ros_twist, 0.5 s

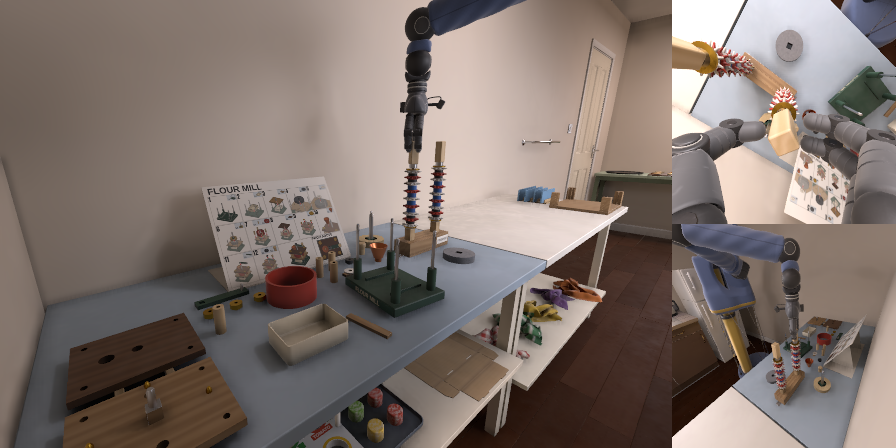R 150 -941 351, -1 1 -100, 51 86 0, 42, tips 0 -33 158, 15 32 160, -15 32 160. Base. Camera 608 9 376, -19 -95 -25, -98 20 -1

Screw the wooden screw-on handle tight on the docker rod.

twist: {linear: {x: -0.001, y: 0.000, z: 0.001}, angular: {x: 0.00, y: -0.01, z: 1.85}}
gripper: {position: 0.042}
thumb: {thumb_x: 0.000, thumb_y: 0.000, thumb_z: 0.000}
index: {index_x: 0.000, index_y: 0.000, index_z: 0.000}
middle: {middle_x: 0.000, middle_y: 0.000, middle_z: 0.000}
cmd_vel: {linear: {x: 0.000, y: 0.000}, angular: {z: 0.000}}
